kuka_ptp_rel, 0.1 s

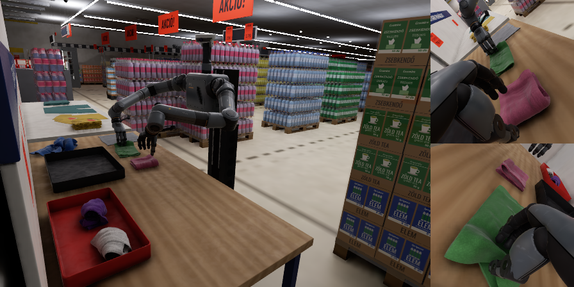R joints 42 69 -56 93 116 -55 -70, 536 -248 34, 1 6 -100, 11 99 6, 29, tips 17 24 124, 26 70 125, 6 70 125, -15 70 121. L joints 29 56 -24 97 105 -78 -63, 537 212 119, -1 -17 -99, 0 99 -17, 55, tips 17 -11 123, 27 -82 125, 6 -83 125, -16 -83 121. Torso joints 674. Base. Camera 1008 1384 537, -58 -76 -29, -80 60 4

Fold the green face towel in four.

R: PTP_REL {A1 0.03, A2 0.09, A3 0.06, A4 0.08, A5 0.04, A6 -0.06, A7 0.06}
R: GRIP(34.4)
R: SET_thumb({thumb_x 0.0, thumb_y -1.0, thumb_z 0.0})
R: SET_index({index_x 0.0, index_y 1.1, index_z 0.0})
R: SET_middle({middle_x 0.0, middle_y 1.1, middle_z 0.0})
R: SET_ring({ring_x 0.0, ring_y 1.2, ring_z 0.0})
